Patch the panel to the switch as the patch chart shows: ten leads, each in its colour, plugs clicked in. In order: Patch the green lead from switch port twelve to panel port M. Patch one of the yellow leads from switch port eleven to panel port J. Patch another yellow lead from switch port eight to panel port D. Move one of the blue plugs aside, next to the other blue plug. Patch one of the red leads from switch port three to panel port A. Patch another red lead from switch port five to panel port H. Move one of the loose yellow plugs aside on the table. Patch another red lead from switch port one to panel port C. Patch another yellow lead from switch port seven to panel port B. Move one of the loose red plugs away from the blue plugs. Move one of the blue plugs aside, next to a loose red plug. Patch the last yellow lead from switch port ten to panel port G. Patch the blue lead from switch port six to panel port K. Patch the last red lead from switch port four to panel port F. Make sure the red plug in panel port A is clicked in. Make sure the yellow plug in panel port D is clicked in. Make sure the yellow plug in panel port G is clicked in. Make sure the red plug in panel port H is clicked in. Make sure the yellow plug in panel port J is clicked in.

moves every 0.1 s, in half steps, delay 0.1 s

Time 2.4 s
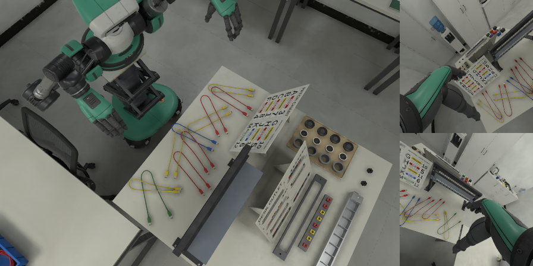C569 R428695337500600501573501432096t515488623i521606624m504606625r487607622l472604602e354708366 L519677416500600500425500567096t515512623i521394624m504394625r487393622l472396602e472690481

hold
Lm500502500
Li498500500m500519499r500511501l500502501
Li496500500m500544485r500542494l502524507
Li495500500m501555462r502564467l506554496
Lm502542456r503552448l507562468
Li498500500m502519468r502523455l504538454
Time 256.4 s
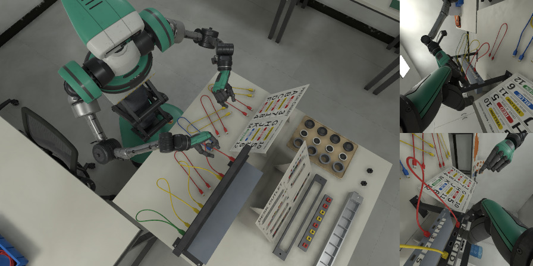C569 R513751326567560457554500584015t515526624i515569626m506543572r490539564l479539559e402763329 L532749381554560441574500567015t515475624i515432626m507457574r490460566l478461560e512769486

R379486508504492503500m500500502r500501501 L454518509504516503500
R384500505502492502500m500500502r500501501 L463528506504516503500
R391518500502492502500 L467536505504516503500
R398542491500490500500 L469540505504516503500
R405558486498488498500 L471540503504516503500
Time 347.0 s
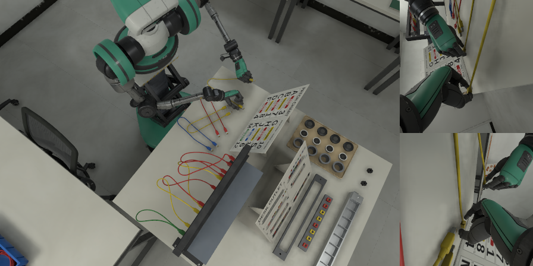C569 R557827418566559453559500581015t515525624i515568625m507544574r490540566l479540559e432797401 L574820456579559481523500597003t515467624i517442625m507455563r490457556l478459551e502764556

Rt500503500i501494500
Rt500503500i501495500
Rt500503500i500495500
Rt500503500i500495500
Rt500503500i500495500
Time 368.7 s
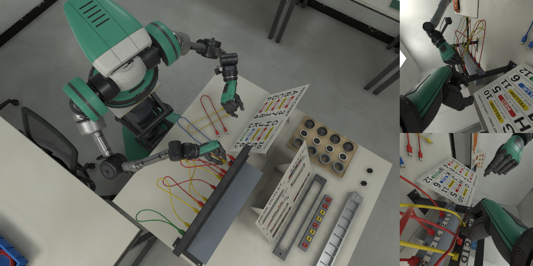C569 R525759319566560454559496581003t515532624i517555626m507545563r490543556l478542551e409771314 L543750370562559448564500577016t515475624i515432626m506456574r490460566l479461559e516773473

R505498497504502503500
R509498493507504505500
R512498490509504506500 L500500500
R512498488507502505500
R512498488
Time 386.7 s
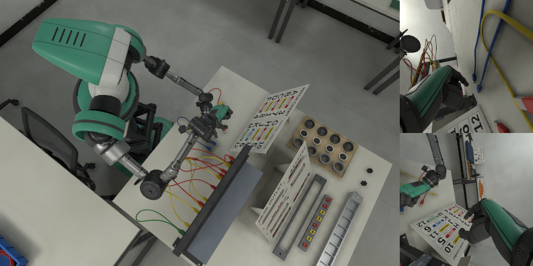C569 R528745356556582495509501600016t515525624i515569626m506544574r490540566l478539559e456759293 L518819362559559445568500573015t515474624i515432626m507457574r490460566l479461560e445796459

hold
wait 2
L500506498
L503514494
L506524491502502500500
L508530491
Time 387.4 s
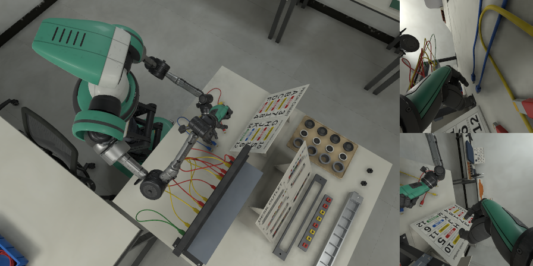C569 R528745356556582495509501600016t515525624i515569626m506544574r490540566l478539559e456759293 L518821361559559445568500573015t515474624i515432626m507457574r490460566l479461560e445796458

L505532493
L501528496
L500518498
L500512500
hold
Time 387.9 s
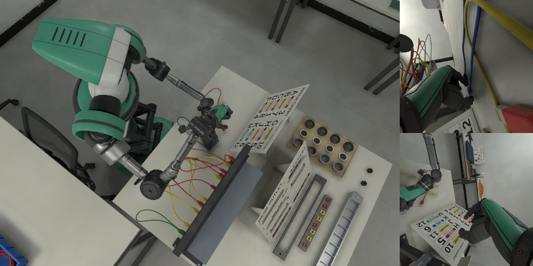C569 R528745356556582495509501600016t515525624i515569626m506544574r490540566l478539559e456759293 L519827360559559445569500572015t515474624i515432626m507457574r490460566l479461560e445797455

hold
Lt500498500i500503500
Lt500496500i500505500
Lt500496500
Lt500496500i501506500
Lt500496500i501507500
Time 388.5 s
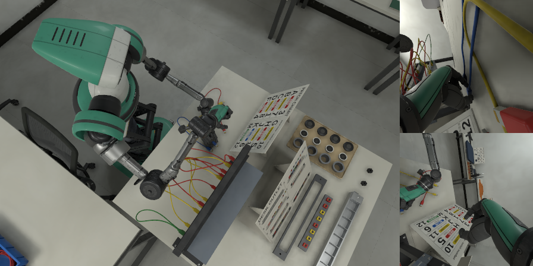C569 R528745356556582495509501600016t515525624i515569626m506544574r490540566l478539559e456759293 L519828360558559444569500572010t515471624i515435626m507457574r490460566l479461560e445797455

hold
Lt500497500i501508499
Lt500496500i501509499
hold
Lt500498499i501506498
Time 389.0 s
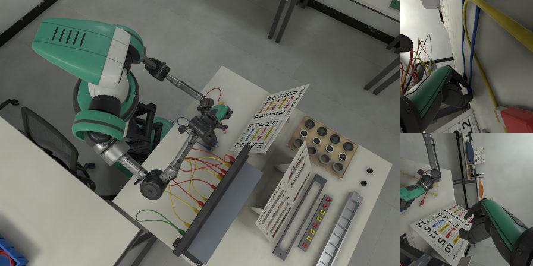C569 R528745356556582495509501600016t515525624i515569626m506544574r490540566l478539559e456759293 L519827360558559444569500572003t515467625i515440627m507457574r490460566l479461560e445797455

Lt501491497i502512496m500500498r500500498l500500498
Lt502484494i504518492m500500497r500500497
Lt502482494i504520492m500500497l501500497
L500496502t502482494m500500497r500500497
L499492504502498500500i502520492m500500497r500500497l501499497
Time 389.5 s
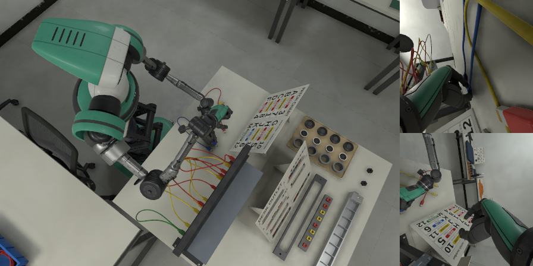C569 R528745356556582495509501600016t515525624i515569626m506544574r490540566l478539559e456759293 L519827360559559444569500572001t515465624i518442626m507457572r490460563l479461557e445797455

L496486512500490500500m500500497
L491482517500480500500t504483494m500500497r500500497l500500498
L488484524500470500500t504488496i498514494m500500497l500500498
L485488528500464500500t504493498i497509497m500500497r500499497l500500498
L485492530500460500500t504492498m500500497l500499498
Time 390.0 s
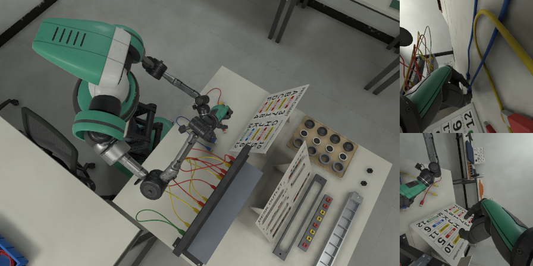C569 R528745356556582495509501600016t515525624i515569626m506544574r490540566l478539559e456759293 L518824364566559454557500582001t514466624i517443626m507457567r490460559l479460553e441798459

L485492530500460498500t504490497m500500497r500499498
L485494530500460498500t502490497m500499498r500499498l500499499
L483496530500462498500t501488497i502512496l500499499
L480498533500462500500t501486496i502514495m500499499r499499499
L476498535500460500500t501485495i503515494r499499499e420510479
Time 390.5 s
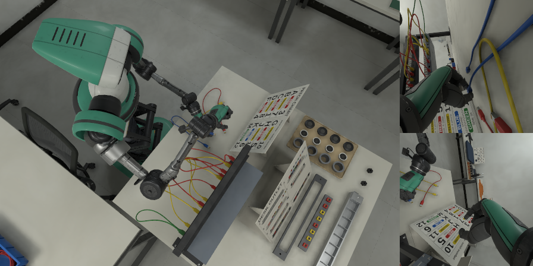C569 R528745356556582495509501600016t515525624i515569626m506544574r490540566l478539559e456759293 L514823373578559479527499596002t517466624i516442626m507456563r490458556l478459551e425802460

L476500537500460500500t501483494i503517493e422506479
L474502534500460498500t501481493i503519492e426502480
L470504534500464498500r500499500e430498480
L465504531500466500500e430494482
L459506530500470500500t501482494e431490487
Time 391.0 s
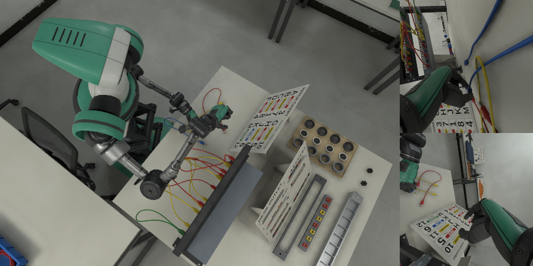C569 R528745356556582495509501600016t515525624i515569626m506544574r490540566l478539559e456759293 L508823382581559504495500600002t517466624i516443626m507455563r490457556l478458551e407803456

L453508525500476500500e432486493
L458508519502482498500e446488497
L471506514502488500500t501484495i503516494e464490498
L487504508t501490497i502511497e482496499
L495500503500498500500t500492497i501509497e492498499
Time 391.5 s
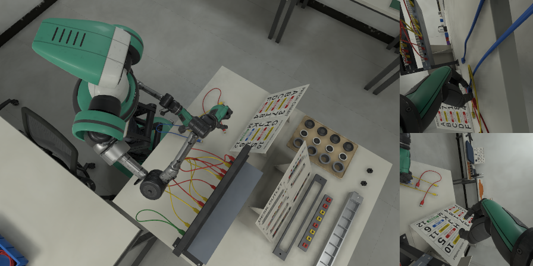C569 R528745356556582495509501600016t515525624i515569626m506544574r490540566l478539559e456759293 L499824388579559518478500598002t516466624i516443626m507455563r490457556l478458551e392801455

Le498500500
hold
hold
hold
L501506496e506502503
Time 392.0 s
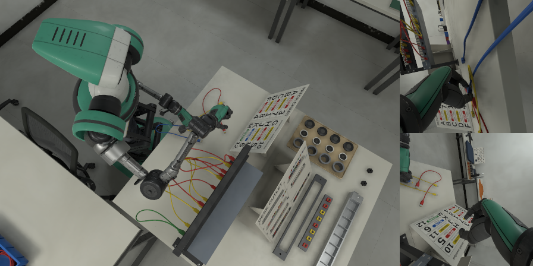C569 R528745356556582495509501600016t515525624i515569626m506544574r490540566l478539559e456759293 L499824388579559518478500597003t516467624i516443626m507455563r490457556l478458551e391800455

L503510494e511502506
L503512494e515502509
L503512494t500493498i501506498e515502509
Lt500498499i500502499e509502506
Lt500501500i500499500
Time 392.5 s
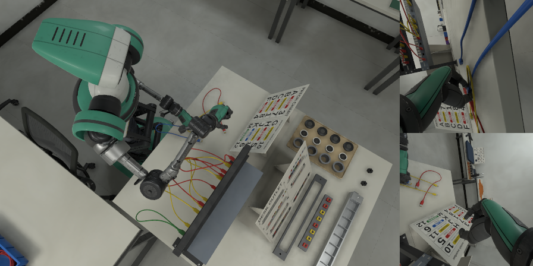C569 R528745356556582495509501600016t515525624i515569626m506544574r490540566l478539559e456759293 L499827387579559518478499597003t516467624i516442626m507455563r490457556l478458551e394801456

L500500500t500501500i500499500
Lt500502500i500498500
Lt500502500i499498500
Lt500506500i499493500m500500502r500501501l500501501
Li499493499m500502504r500500503l500501504
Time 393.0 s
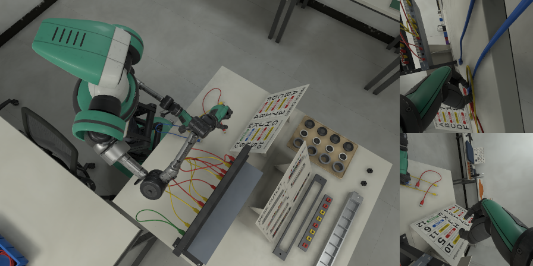C569 R528745356556582495509501600016t515525624i515569626m506544574r490540566l478539559e456759293 L500827387579559518478500597007t515470624i515439626m507455563r490457556l478458551e394801457

Lt500503500m500501507r500501504l500501503
Li500498500m500500504r500503505l501502505
L500498500t500499500m500500503r500503504l500500503
R502504502 L500492500m499500502r500502504l500499503e505500505
R503510507500498500500 L500482500t500501500i500499500r500500502l500500502e512502512
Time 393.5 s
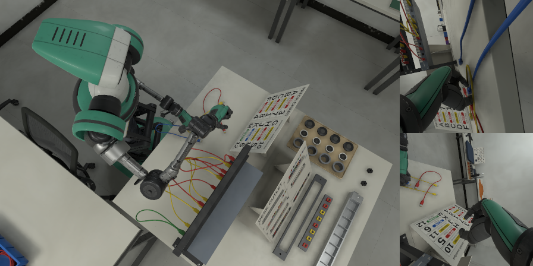C569 R528745356556582495509501600016t515525624i515569626m506544574r490540566l478539559e456759293 L500827387579559518478500597014t515473624i515433626m507457569r490460562l478460557e394801457

R508520515500494498500 L503472505500498500500m500500502r500500502l501500501e523502520
R513528522500492498500 L509466510500496500500m500500502r500500502l501500501e528502525
R518536527500490498500 L521472522500492500500m500500502l501500501e526502516
R517540529500490498500 L532484538500488500500m500500502r500499501
R519542532500490498500 L548492555500482500500m500500502l500501501
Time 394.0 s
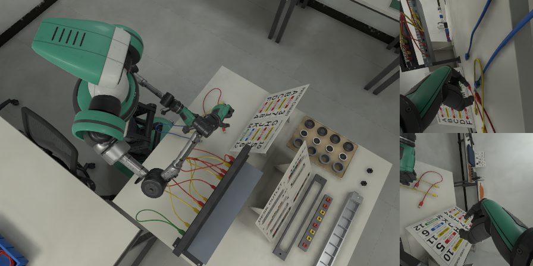C569 R531752361557582498503500600016t515525624i515569626m506544574r490540566l478539559e456761295 L502821390578559521474500597015t515475624i515432626m506457572r490461566l479460559e399801461

R519542532500490498500 L558494566500478500500
R519542532500488498500 L565496572500476500500m500499501
R519544532500488498500 L565496574500476500500
R519542532502488498500 L563494571500476500500
R519542532501490496500 L558494566500478498500
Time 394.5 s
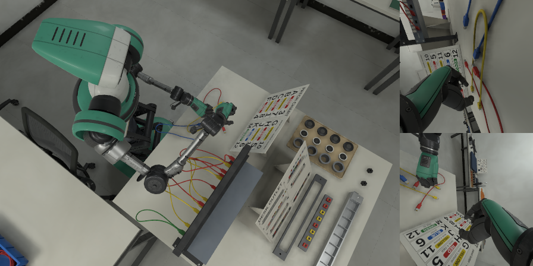C569 R536762369558581504493500600016t515525624i515569626m506544574r490540566l478539559e457765300 L517820407573559536456499590016t515474624i515432626m506456574r490460566l479461560e405802461

R519542532501488496500 L548494555500482498500e530502503
R519542532500488498500 L536496540500486500500e525500506
R516538527500490498500 L520498524500492500500e517500505
R514532525500492498500 L509498510
R509524518500494498500 L502500502
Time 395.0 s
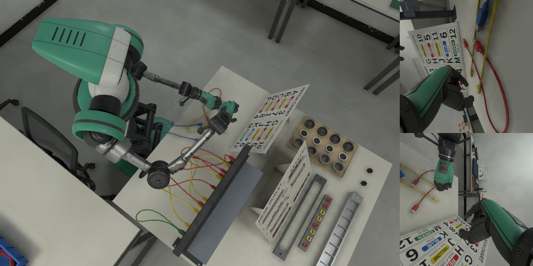C569 R541773376559580509484500599016t515525624i515569626m506544574r490540566l478539559e458768305 L527819418568559544446500584016t515474624i515432626m506456574r490460566l479461560e412803461

R506514511
R503506505
hold
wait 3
R498500500500498500500 L504502503500498500500
L510508504
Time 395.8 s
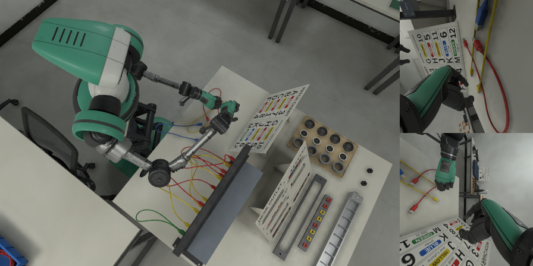C569 R542775378560580511482500598016t515525624i515569626m506544574r490540566l478539559e459770307 L527819418568559544446500584016t515474624i515432626m506456574r490460566l479461560e412803461

L519516507500496500500
L525522510500494500500
L525522510500494500500e518500499
L519522507500496500500e522498514
L512522504500498500500e514496514
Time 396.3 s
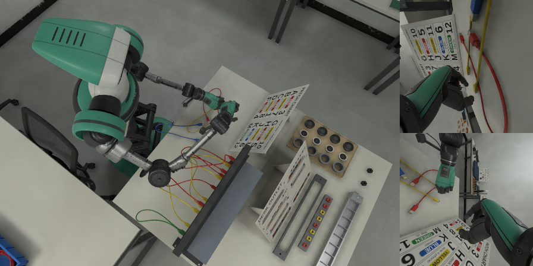C569 R542776378560580511481500598016t515525624i515569626m506544574r490540566l478539559e459770307 L531823420566559547443500582016t515474624i515432626m506456574r490460566l479461560e415803459

L504520503e503498505
L500514500e498500500
L498510500e496502499
L497504495e496502499
L493500495
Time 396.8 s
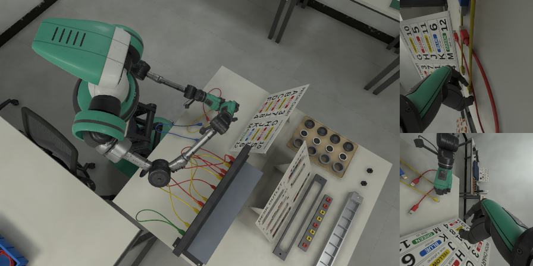C569 R542776378559580511481500598016t515525624i515569626m506544574r490540566l478539559e459770307 L533828421566559547442500581016t515474624i515432626m506456574r490460566l479461560e416803461

L487500492
L485500491
L487500490
L491500492t500500501
hold
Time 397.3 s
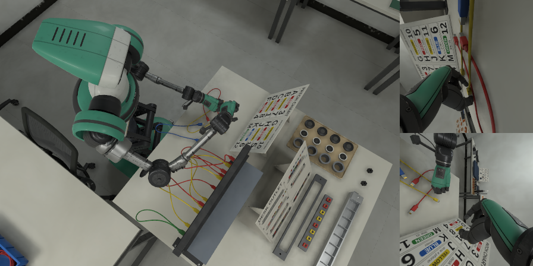C569 R542775378560580511481500598016t515525624i515569626m506544574r490540566l478539559e459770307 L530828419566559547442500581016t515475624i515432626m506456574r490460566l479461560e414803460

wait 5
Lt501500499
hold
hold
hold
hold
Lt500496501i500506500
hold
Lt500496500i500506500
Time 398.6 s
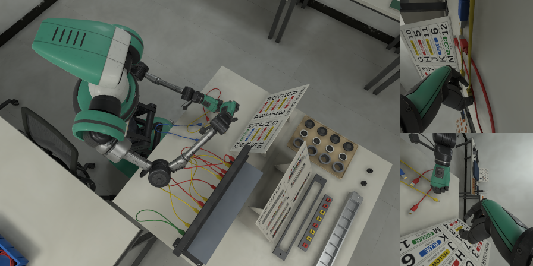C569 R542775378560580511481500598016t515525624i515569626m506544574r490540566l478539559e459770307 L530828418566559547442500581013t515474625i515434626m506456574r490460566l479461560e414803460

Lt501494500i501507500
Lt501494500i501507500
Lt500495500i501508500
Lt500494499i501508499
Li501508498
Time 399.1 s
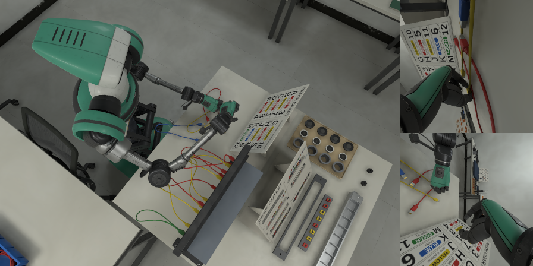C569 R542775378560580511481500598016t515525624i515569626m506544574r490540566l478539559e459770307 L530828418566559547442500581004t515467625i515441627m506456574r490460566l479461560e414803460

Lt501487496i502515495m500500498r500500498l500500498
Lt502480493i504521491m500500497r500500497l501500497
L500498502t502479493i504522491m500500497
L498494500m500500497r500500497l501499497
R499508506500498498500 L498486502m500500497r500500497
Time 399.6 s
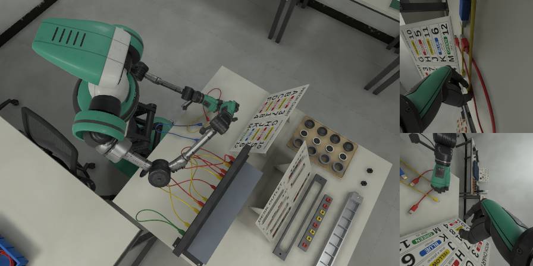C569 R542775378560580511481500598016t515525624i515569626m506544574r490540566l478539559e459770307 L530827418566559547442500581001t514466625i517443626m506456571r490460563l479461557e414803460

R497518516503494494500 L495476505t503482494i502519492m500500497l500500498
R493536531506486489500 L489466516t502488496i500513495m500500497r500500497l500500498
R490552547507480483500 L481462529t502490497i500511496m500500497l500500498
R487568557508474479500 L472462544m500500497r500499497l500499498
R488576563508472477500 L467464555m500500497l500499498
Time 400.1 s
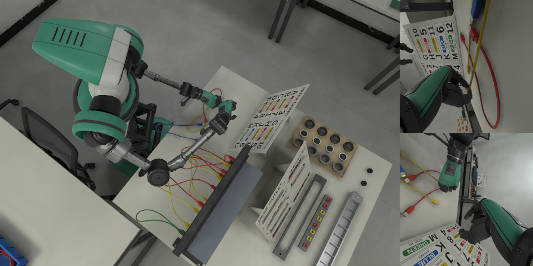C569 R541784386564574521471499596016t515525624i515569626m506544574r490540566l478539559e456774309 L527820422566559547442500581002t514466625i517443626m507456566r490460559l479460553e413802463

R488580563508472477500 L464468557t502488497i501513496
R488580559508474479500 L467470553t502486496i502514495m500499498r500499499
R488582551507480483500 L473476542t502485495i502516494l500499499
R490584539506486489500 L481484527t501486496i502515495
R490582527503492494500 L489492514t501488497i501512496r499499499
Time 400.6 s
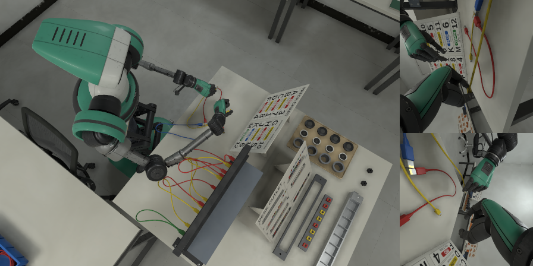C569 R538803401570560539451500587016t515525624i515569626m506544574r490540566l478539559e451783316 L519813435566559547442500581002t514466625i517443626m507455563r490458557l478458551e405798476

R491574517 Lt501489497
R494560509 Lr499499499
R497542506500500498500
R497524504 Lr500499500
hold
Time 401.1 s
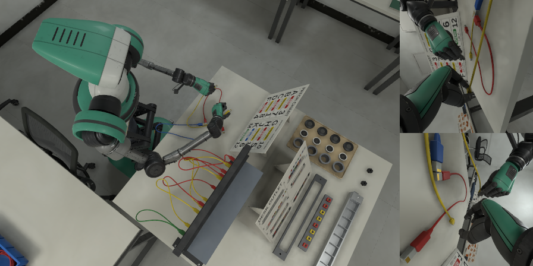C569 R537818404570558542449500586016t515525624i515569626m506544574r490540566l478539559e448788321 L518813436566559547442500581003t513466625i516443626m507455563r489458556l478458551e404797477

hold
hold
hold
hold
hold
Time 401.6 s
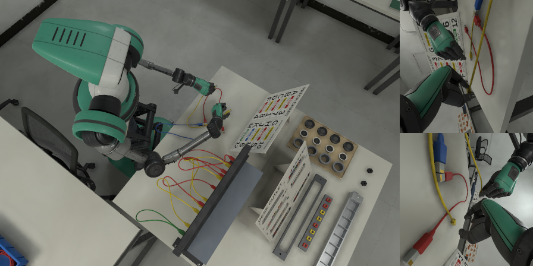C569 R537819404570558541449500586016t515525624i515569626m506544574r490540566l478539559e447788321 L518813436566559547442500581003t513466625i516443626m507455563r490457556l478458551e404797477

hold
R502506500500496500500 Lt500489497
R506512503500490502500
R511522506500482502500
R513526508500480500500
R509530506500484500500
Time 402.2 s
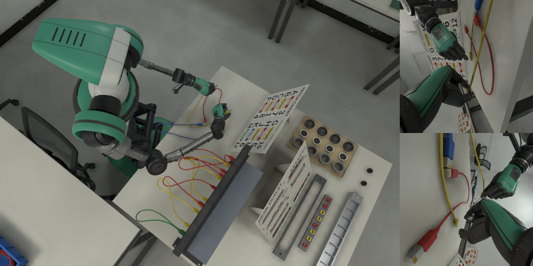C569 R538822405566559547442500581016t515525624i515569626m506544574r490540566l478539559e450787323 L518813436566559547442500581002t512466625i516443626m507455563r490457556l478458551e404797477

R503526505
R500520502498496500500
R500512500
hold
hold
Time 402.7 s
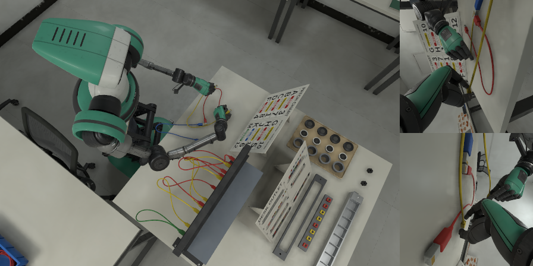C569 R539827406563559550437500578016t515525624i515569626m506544574r490540566l478539559e452785328 L518813436566559547442500581002t512466625i516443626m507455563r490457556l478458551e404797477

hold
Rt500504500i500495500
hold
Ri500494500
Rt500503500i500494500
Rt500503500i500494500
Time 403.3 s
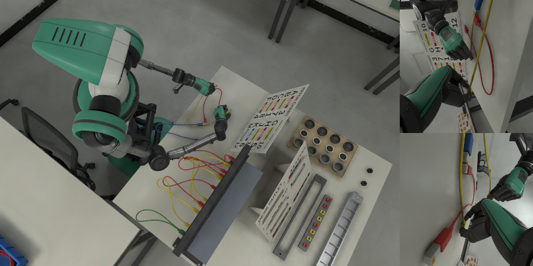C569 R539827406563559550437500578010t515529624i516563626m506544575r490540566l478539559e452785328 L518813436566559547442500581002t512466625i516443626m507455563r490457556l478458551e404797477

Ri501494500
Rt500503500i501494500
Rt500504500
Rt501505498i501493497m500500499
Rt501512496i502487494m500500497r500500497l501501498
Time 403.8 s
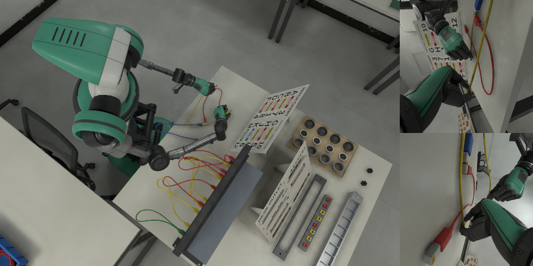C569 R539827406563559550437500578004t515531625i516557627m506544575r490540566l478539559e452785328 L518813436566559547442500581002t512466625i516443626m507455563r490457556l478458551e404797477

Rt502518494i503482492
Rt502518494m500500497r500500497l501501497
R498496500t502518494m500500497r500500497
R498488500t501512496i502489496m500500497l501500498
R500476500t501507498i501493498m500500497r500500497l500500498
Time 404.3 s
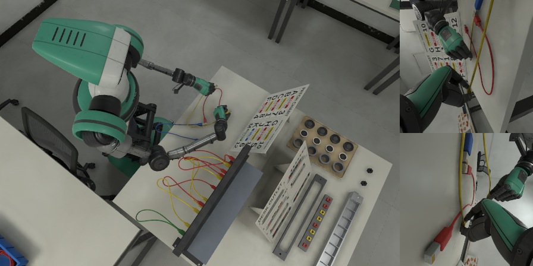C569 R539827406563559550437500578003t515532624i516556625m506544570r490540562l479540556e452785328 L518813436566559547442500581002t512466625i516443626m507455563r490457556l478458551e404797477

R500462500m500500497l500500498
R500460500m500500497r500501497l500500498
R500468498m500500497l500501498
R500480500
Rm500500497r500501498l500501498
